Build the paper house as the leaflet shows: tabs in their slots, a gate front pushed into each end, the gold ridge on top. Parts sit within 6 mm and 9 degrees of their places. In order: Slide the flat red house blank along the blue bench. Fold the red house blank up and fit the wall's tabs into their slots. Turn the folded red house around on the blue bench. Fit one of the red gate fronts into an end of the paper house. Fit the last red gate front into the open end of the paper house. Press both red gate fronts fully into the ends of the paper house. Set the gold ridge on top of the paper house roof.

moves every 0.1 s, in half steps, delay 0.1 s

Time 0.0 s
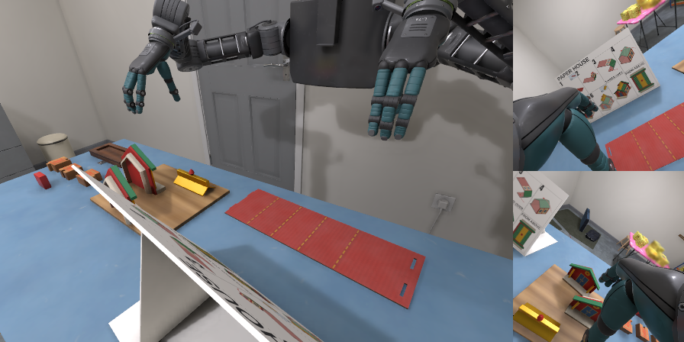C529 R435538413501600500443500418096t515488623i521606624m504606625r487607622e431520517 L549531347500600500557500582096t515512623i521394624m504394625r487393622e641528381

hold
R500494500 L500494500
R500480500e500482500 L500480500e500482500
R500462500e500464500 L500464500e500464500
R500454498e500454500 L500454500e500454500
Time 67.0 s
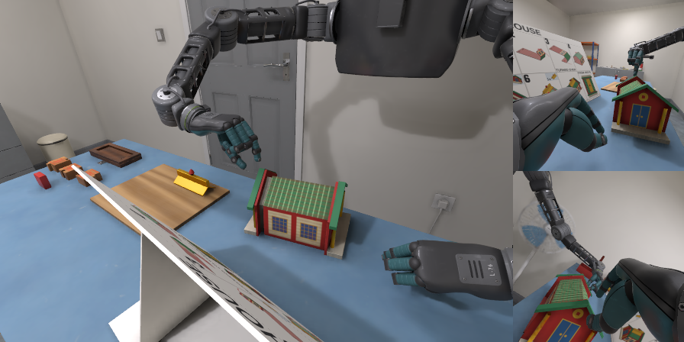C529 R490561374549581469563442449019t515523624i515571626m507544574r490540566e470499476 L551584326469570565595530512000t515460625i516446626m506457574r490459566e642546365

R471508512521526482500 L496502518509502511500t502480492i504521491m500500498r500500498
R473510512521526482500 L496502518509502511500t503475489i505524488m500500497r500500497
R481510508521526484500 L495502516507502511500t501488497i501508497m500500497
R488512503521526484500 L495502516507504511500t502491497i502506498m500500497r500500497
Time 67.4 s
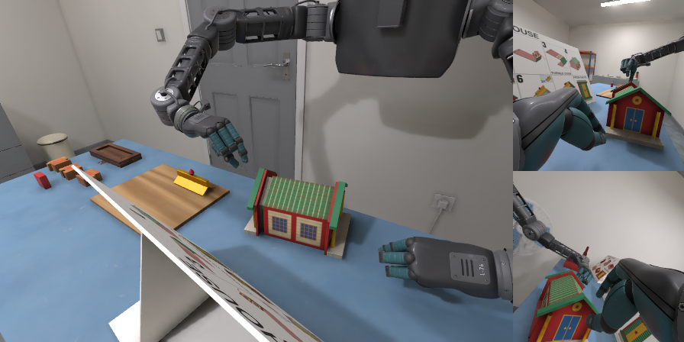C529 R485563376554579472544445430019t515523624i515571626m507544574r490540566e469499481 L550585329465563569592537513000t513459624i517450625m506457572r490459564e641549367

R496516500521526484500 L493502517507504511500t502495498i501503499m500500497r500500497
R498520498523526484500 L493504517509502511500t501496498i501504499m500500497
R502526498523526484500 L496504518507502511500m500500497r500499498
R506530498521526484500 L494502523507502509500
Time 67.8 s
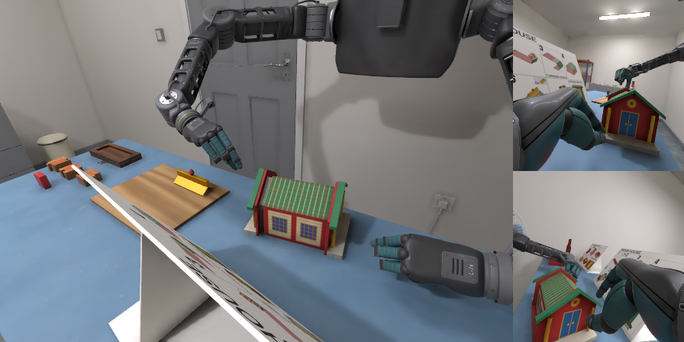C529 R484566376558577474523454415019t515523624i515571626m507544574r490540566e468499483 L549585333461556573589544513000t514459624i517448626m506457568r490459560e639551369

R506532498521526484500 L490500529504502506500i501504498m500499500e511512509
R506532498521526484500 L489500535m500500501
R508532497521526484500 L487502537i501503499r500500501
R510530497521526484500e499510506 L487502539t501498499i500499500m500500502r500501502
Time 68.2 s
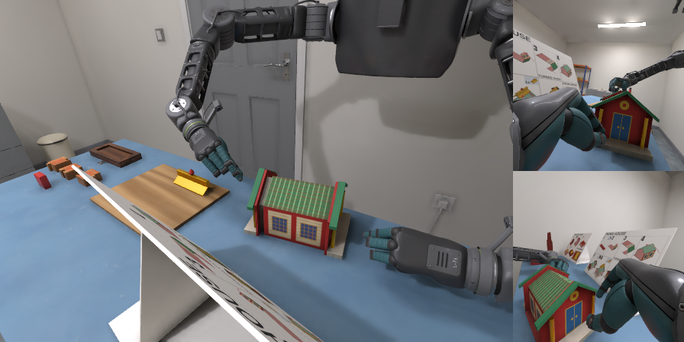C529 R485573376562574474501466406019t515523624i515571626m507544574r490540566e468499484 L547585340460553575587547513000t514460624i518450625m506456568r490458560e642555372

R508528497521526484500e497516510 L485500539i500498500m500500503r500501503
R508526497521526484500 L487500537m500500503r500501503
R510522497521526484500 L489500533t501496499i500499500
R511516493521526484500 L488498529m500500501
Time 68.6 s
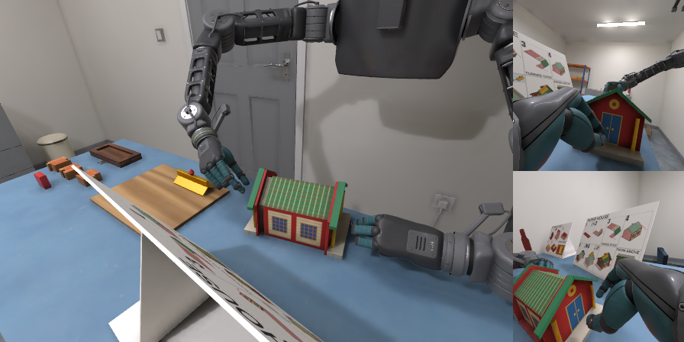C529 R487579375566570473480482404019t515523624i515571626m507544574r490540566e468501485 L544585348460553575587547513000t514461624i518450625m506456571r490459563e646559375

R517516491521524484500 L488500525
R523516490519522486500 L490500523e503500508
R537518487511514491500 L494500519
R545518482 L495500514
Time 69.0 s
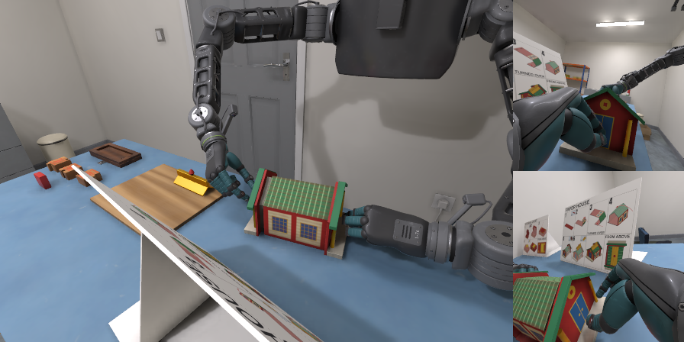C529 R491582373569567472463499407019t515523624i515571626m507544574r490540566e469499482 L541585353460553575587547513000t514461624i518450625m506456571r490460563e647560377

R531512487 L497500508
hold
L498500500
R498500500 Li500498500
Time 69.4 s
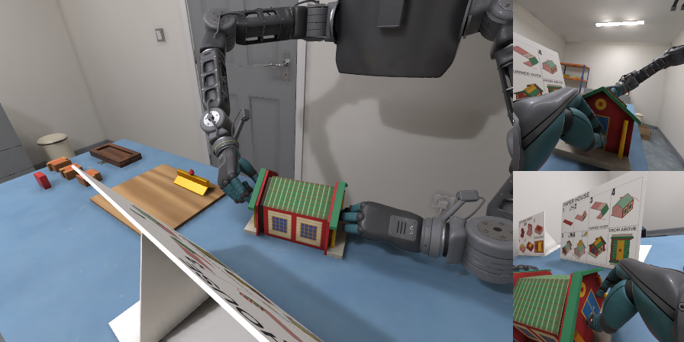C529 R497584371569567472462500407019t515523624i515571626m507544574r490540566e469501480 L541585354460553575587547513000t514461624i518450625m506456571r490460563e647560377

hold
Lt500497498
hold
Lt500496498
Lt501495498i500500499m500500499r500500499
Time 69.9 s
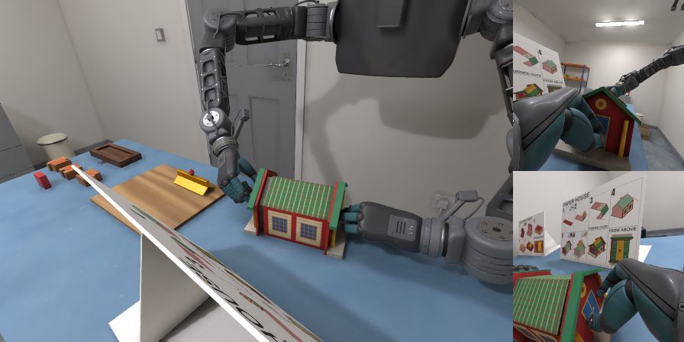C529 R496584371569567472462500407019t515523624i515571626m507544574r490540566e469501480 L541585354460553575587547513000t514461623i518450625m506456571r490460563e647560377

R504500500 L498498500t501495499m500500498
R508500497 L494498502r500499498
R510500495 L490500505m500500498
R510500495 L488500505i500499500
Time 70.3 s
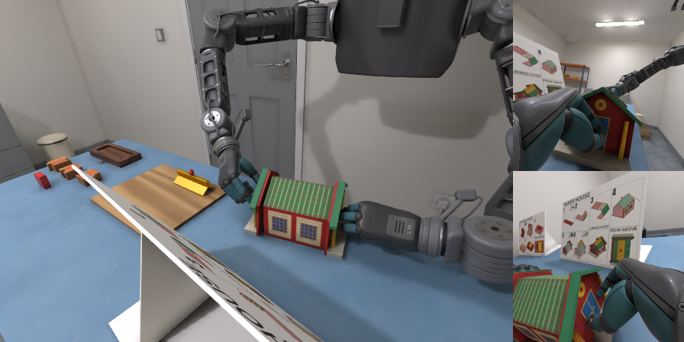C529 R498584371569567472462500407019t515523624i515571626m507544574r490540566e469501480 L540585355460553575587547513000t514461624i518451625m506456569r490459562e646560377

R512500497 L488500503r500500499
R512500497 L488500503
R512500495 L490500505
R512500495 L488500505t501495498i500497500
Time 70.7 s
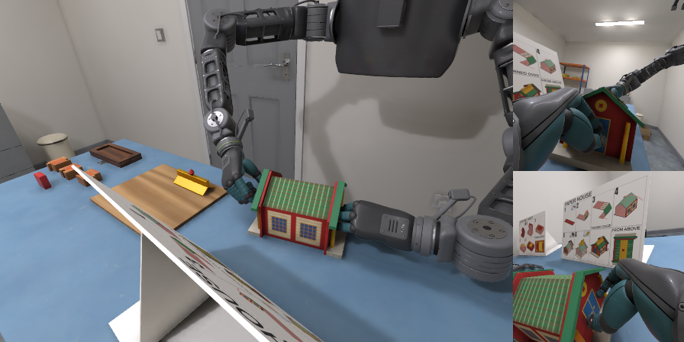C529 R499584370568567471462500408019t515523624i515571625m507544574r490540566e469501480 L538585355460553575587547513000t514462624i518453624m506457568r490459561e645560377

R514502497 Lt501495498i500496501
Ri501500500 Li500495501
Li500495501
R514502497 L493500509i500494501
Lt500495498i500494501
Li500494501
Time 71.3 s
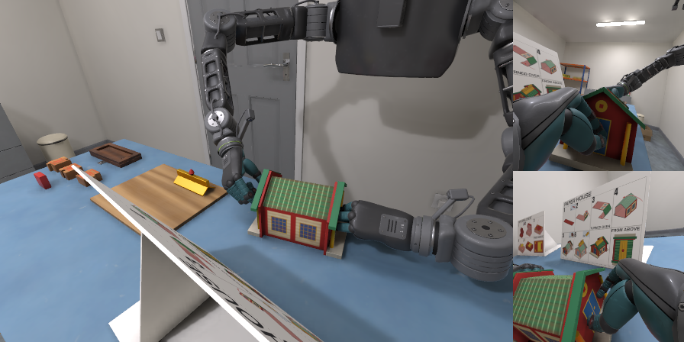C529 R499584370568567471461500408019t514523624i514570625m507544574r490540566e469501480 L537585355459553575587547514000t513464624i519454624m506457567r490459560e645560377

Ri502500500 Li500494501
Li500494501
Li500493501m500499501
Rt502500501i502500501 Li500493501
Rt501504500i501498500r500500499 Li500493501
Rt501509499i501492499m500500498r500500497 Li500493501
Rt502512497i502489498m500500497 Lt500496498i500493501
Rt502507498i502492499m500500497r500500497 Li500493501
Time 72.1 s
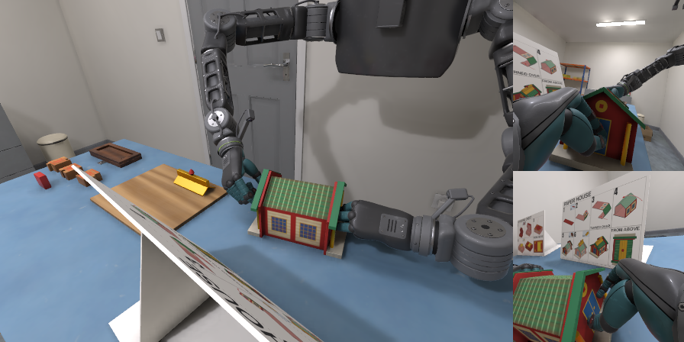C529 R499584370568567471461500408014t514527624i514569625m507544573r490540564e469501480 L537585355459553574587547514000t513464624i519454624m506457567r490459560e645560377

Rt501500500i501496500m500500497r500500497 Li500492501
Rt500490502i500506501m499500502r500500503 L492502505
R506496503t499489502i500509502m499499503 L496502500t501497499i501491502
R481488516i500510501 L505502490t500506500i500485504m500500502r500500502
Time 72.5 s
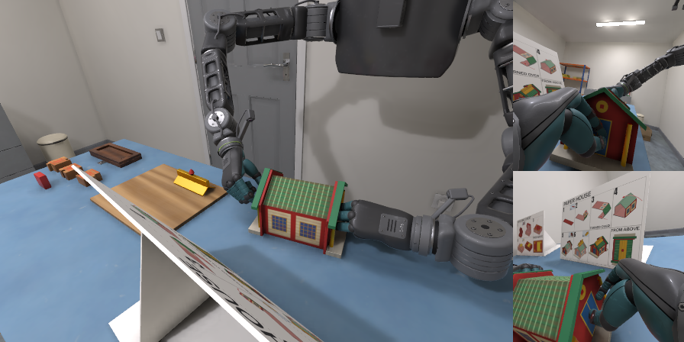C529 R499584370568567471461500408013t515527624i515568625m506543571r490540564e469501480 L537585355459553575587547514000t513463622i519453623m506457567r490459560e645560377

R452480522498502502500t500496500m500500502 L516500473t500517501i499476504m500499504r500502503
R425476512495514512500i500501500 L528500452t500521501i498476501m500500506r500501505
R424472500492520523500i500498500 L535500439t501514501i498484500
R437468489492522529500i500497500 L539500435i498494499
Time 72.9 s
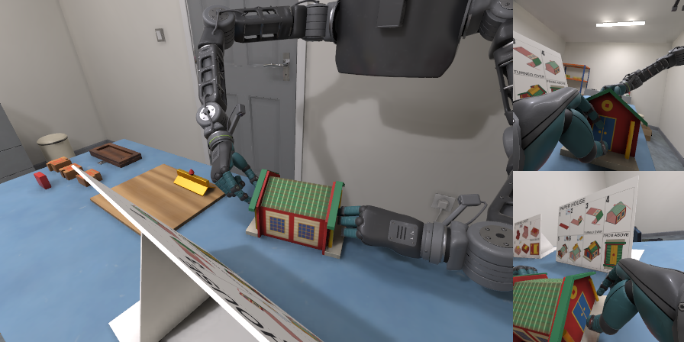C529 R488580373562570465456495410023t515522624i515576626m506543574r490540566e467499487 L541585348460553575587547514022t513479623i518428627m506457573r490460564e643557374

R447464486495520533500 L533498437498500496500t501500500i498500499
R449464488501520534500 L524496448493498489500t501498500i498502499
R448466498507518534500i500499500 L519494458486496481500
R449468512511518531500 L517494464486496479500i499501500
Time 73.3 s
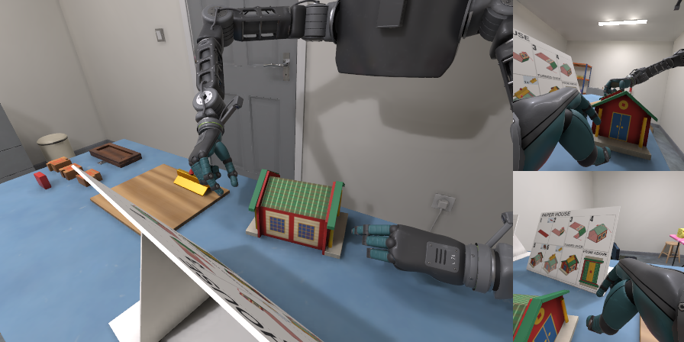C529 R475573370539582457446482418022t515522624i515573626m506543574r490540566e467494490 L548584336462557573589543513025t514481624i516426626m506457574r490460566e642552369

R448470526517516531500 L515492463486496479500t501499501i500501500
R449472536522514528500e510432505 L513492463486494477500i500502500
R453472544526512526500e513434509 L511492461484494477500t500499501
R463478557532510521500e513442511 L513494463486496477500t500499500
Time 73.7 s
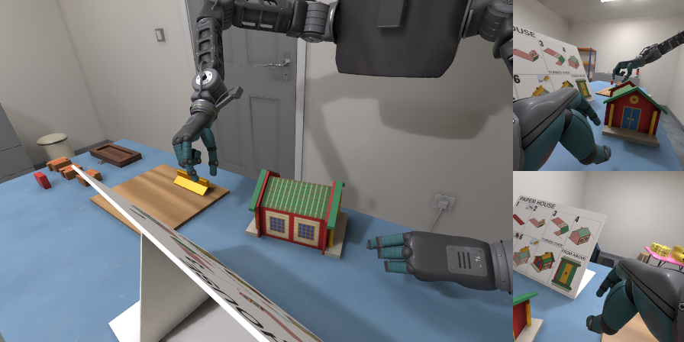C529 R463567376516592465441480421021t515522624i515573626m506543574r490540566e469481491 L551583328470570565595529513023t515480624i516427626m506457574r490460566e645547365

R469482565536506519500e512448519 L511492463486496479500t500498500
R474494574537502515500e504474530 L509490463486496479500
R476512576535498509500e495504541 L509490461486494477500t500499500
R476542574528498504500e486542545 L511492461486494477500
